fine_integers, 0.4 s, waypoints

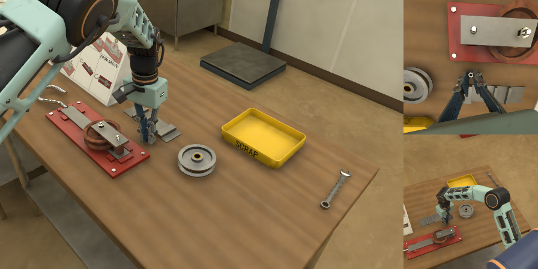R 563 192 22, -1 0 -100, -32 95 0, 12. Base. Camera 129 -385 619, 58 51 -63, 69 -72 6
56266,19172,2248,5024,-30944,-39,1198,0,0,0

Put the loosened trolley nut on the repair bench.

56265,19187,2276,5108,-30941,-46,2418,-27,27,0
